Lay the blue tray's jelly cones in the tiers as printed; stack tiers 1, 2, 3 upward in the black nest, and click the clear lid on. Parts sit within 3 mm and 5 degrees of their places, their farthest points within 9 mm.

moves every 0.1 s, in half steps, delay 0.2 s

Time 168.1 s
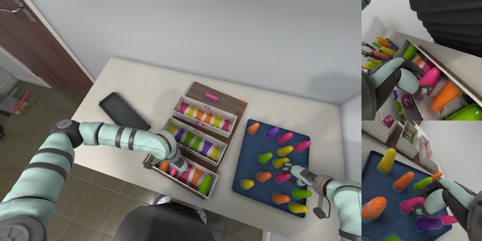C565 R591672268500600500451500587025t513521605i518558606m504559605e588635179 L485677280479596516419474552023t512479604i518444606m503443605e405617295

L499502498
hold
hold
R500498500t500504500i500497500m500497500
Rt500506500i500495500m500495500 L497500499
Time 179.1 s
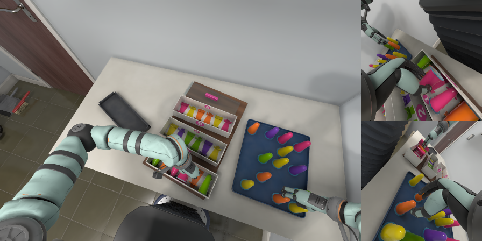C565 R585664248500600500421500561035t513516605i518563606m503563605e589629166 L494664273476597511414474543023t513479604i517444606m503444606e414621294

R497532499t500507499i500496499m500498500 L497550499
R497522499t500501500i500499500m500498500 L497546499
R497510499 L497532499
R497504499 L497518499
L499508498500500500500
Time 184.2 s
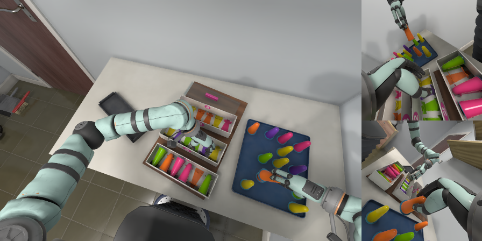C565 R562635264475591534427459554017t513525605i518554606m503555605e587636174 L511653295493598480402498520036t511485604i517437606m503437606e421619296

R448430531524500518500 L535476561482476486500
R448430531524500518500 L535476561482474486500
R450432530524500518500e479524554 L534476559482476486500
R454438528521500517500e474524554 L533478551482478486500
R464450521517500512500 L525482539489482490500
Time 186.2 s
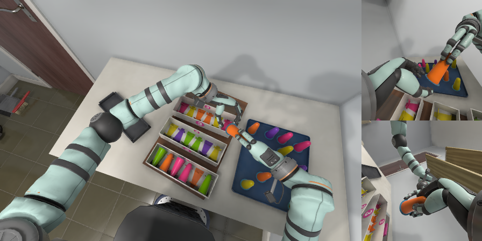C565 R537624293476564573436433538017t513525605i518554606m503555605e561655196 L533628306518578440403505478038t513486605i517436606m503435606e438609298

R497504504502502499500 L503502483496500502500
L501502493
L498500496
hold
hold
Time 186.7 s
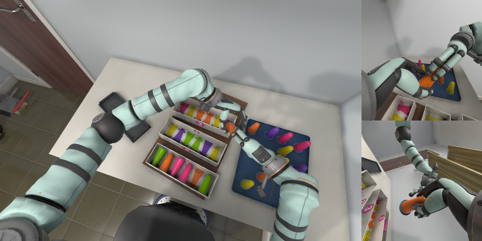C565 R537626295478563574436433538017t513525605i518554606m503555605e558656197 L535629302517576437403503478038t513486605i517436606m503435606e439610297

hold
R497498499 L499498498t500494500i500506500m500506500
hold
L499498498i500506500m500506500
Lt500495500i500505500m500506500
Lt500499499i500502499m500502499
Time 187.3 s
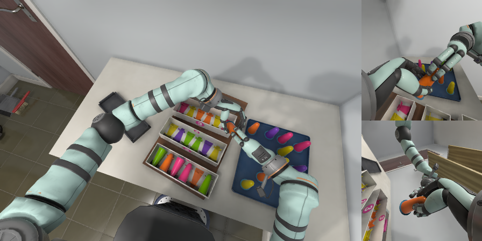C565 R537627295478563574436433538017t513525605i518554606m503555605e557656197 L535629302517576437403503478028t513481605i517441606m503440606e439610297

Lt500494499i500504499m500502499
Rt501509498i500495499m500497499 Lt500490497i500506498m500503498
Rt500503500i500498500m500499500 Lt501487497i500508498
R498494496t500499500i500501500m500501500 L497494499m500504499
Rt500499500i500501500m500501500 Li500508498m500505499
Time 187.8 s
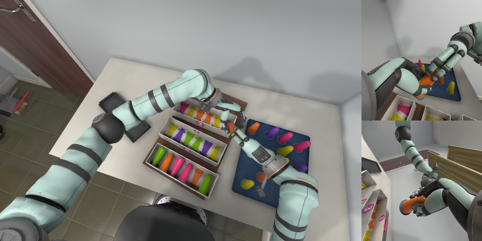C565 R537627295478563574436433538018t513525605i518555606m503555606e557656197 L535629302517576437403503478023t513479604i517444605m503442605e439610297

Rt500498500i500502500m500502500
Rt500498500i500502500m500503500
Rt500495500i500506500m500506500
R499494494t500491499i500509499m500508499
R501488488i499507499 L498498496
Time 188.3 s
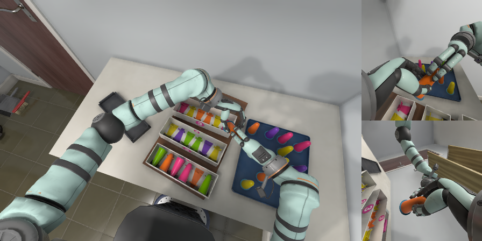C565 R537626295478563574436433538025t513521605i518558606m503559606e558656197 L535629302517576437403503478023t513479604i518444605m503443605e439610297

R507484477497500499500t500495500m501503500 L496498495502502499500
R514484465496502500500 L492502493504504498500
R530494455491506500500 L486510484507508497500
R542508449484510499500e529488453 L478518473514514496500
R552524447476514500500e529486444 L470528465520520495500
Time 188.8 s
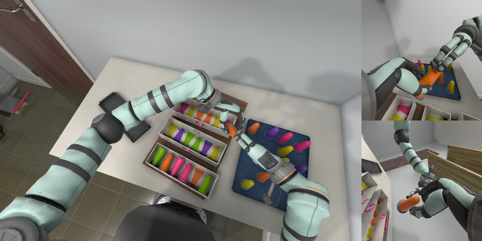C565 R541624287480566572437435542039t513514605i517565605m504565605e563654191 L534630301516578439402505481023t513479604i518444605m503443605e437611297

R560534445471516500500e531480439 L463532460523524493500
R565540445471516498500e530476437 L460536457525526493500
R566542447471516498500e528474438 L459538455525526493500
R568544446469516499500e526472442 L457540456525526493500
R568544446469518499500 L459540455525528493500
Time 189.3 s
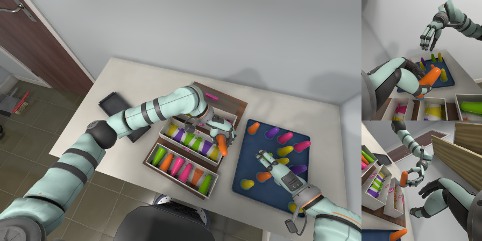C565 R558634272490583555445449566038t513514605i517565605m504565605e571649174 L524641290509589455401513505023t513479604i518444605m503443605e428619295

R566544447471518498500 L459538455525526493500
R568544446471518498500 L458538453525526493500
R568542446469518499500e519468460 L458538453523528493500
R568544446469518499500e518470467 L457538456523528493500
R568546446469516499500e517470470 L461538459523526493500
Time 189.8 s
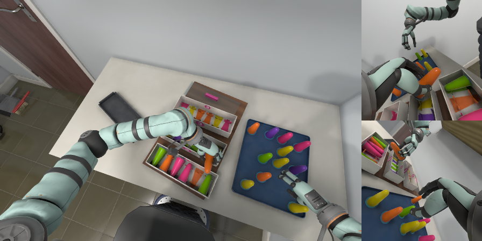C565 R578648257497595531458471586038t513514605i517565605m504565605e576640159 L513653279508597476407515533023t513479604i518444605m503443605e418628290

R566544447471516498500e518470476 L463536462522522494500
R559538452472516497500e516474482 L470524470518516496500
R549532459477514498500e515478489 L481516478512512497500
R534520473484510499500e511484495 L488508488506508499500
R519512484490506498500e506492499 L493502494
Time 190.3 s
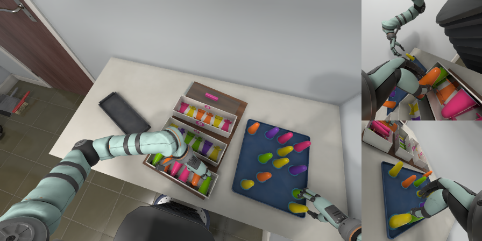C565 R596660242500600505471495596038t513514605i517565605m504565605e580633153 L505661270510599493416512552023t513479604i518444605m503443605e411634285

R509504491495502498500e504496500
hold
hold
hold
hold
hold
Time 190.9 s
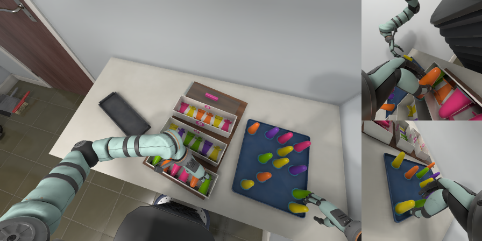C565 R599662240500600500473500596038t513514605i517565605m504565605e581632152 L505662270509599494416511553023t513479604i518444605m503443605e411634285

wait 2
R496506500t500507500i500495500m500495500 L497504499502500499500
R496516500 L497514499503500496500
R496528500m500495500 L497532499503500496500
R496536500t500502499i500499500m500499499 L497548499504500498500
R497532499t500506498i500497499m500498499 L497552499e499528470
R497524499t500501500i501500500m500499500 L497546499
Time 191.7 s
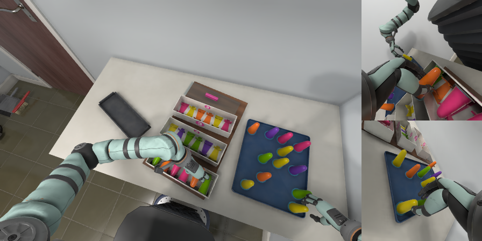C565 R598668240500600500473500596027t513520605i517560605m504560605e578635153 L505668270511599495416512554023t513479604i518444605m503443605e410638281

R497512499t500505499i500497500m500498500 L497534499502500499500
R497502499t500508498i500495499m500497499 L496520497
R497498499t500498500i500499500m500499500 L497508499
Rt500495501 L497502499
Rt500494502i500501501m500501501
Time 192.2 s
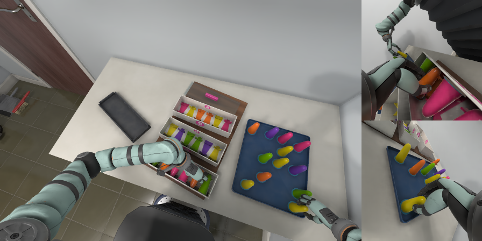C565 R598673240500600500473500596019t513526603i518557605m504557604e576637153 L504678270511599496416511554023t513479604i518444605m503443605e410642277

Rt500497501
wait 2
Lt498505500i500497500m500496500
Lt498507500
Lt498508500i499497500
Li499497500m500498500
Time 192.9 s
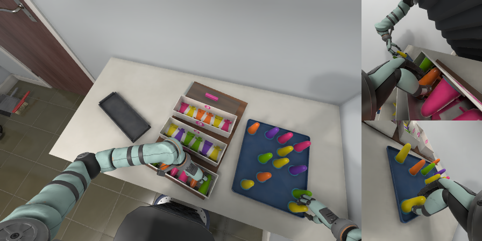C565 R598673240500600500473500596026t513520605i518558606m504558605e576637153 L504678270511599497416511554028t512482604i518442605m503440605e410642276

Lt500501500i500497500
Lt500497500
Lt501495500m500501500
Lt501497500
Lt500499500
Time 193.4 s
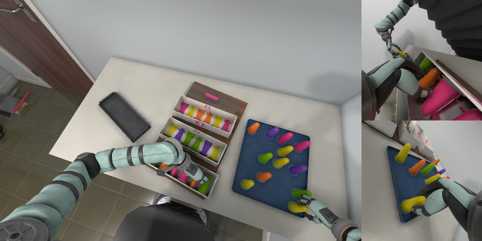C565 R598673240500600500473500596026t513520605i518558606m504558605e576637153 L504678270511599497416511554032t511484604i517439605m503439605e410642276

Lm501500500
Lt499501500m500499500
hold
Rt500504500i500496500m500497500 Lt500501500i500501500
R499498498t500506500i500494500m500495500
Rt500506500i500494500m500495500
R497498499t500501500i500498500m500494500
Rt500504499i500496499m500499499
Rt501509497i500494498m500498498
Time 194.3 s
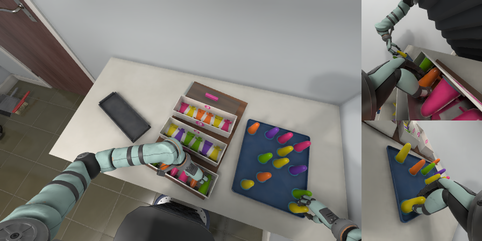C565 R598673240500600500473500596019t513522605i518554606m504554606e576637153 L504678270511599497416511554032t511483604i517439605m503439605e410642276

Rt501515496i500492497m500498498
Rt502514496m500497499
Rt501513496i499492497m500496499
hold
Ri499493498
hold
